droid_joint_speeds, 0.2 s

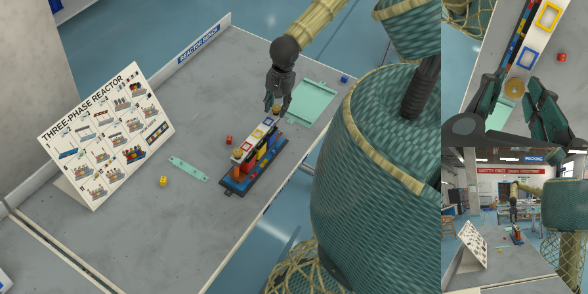R joints 119 49 51 140 -90 -66 -21, 475 -167 181, 0 0 -100, 96 26 -1, 40. Torso joints 706. Base. Camera -100 744 1253, 43 -47 -77, -74 -68 0

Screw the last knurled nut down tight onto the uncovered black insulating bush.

[-0.01, 0.02, 0.00, 0.00, -0.02, -0.01, -1.96, 0.64, 0.002, 0.000, 0.000, 0.00]
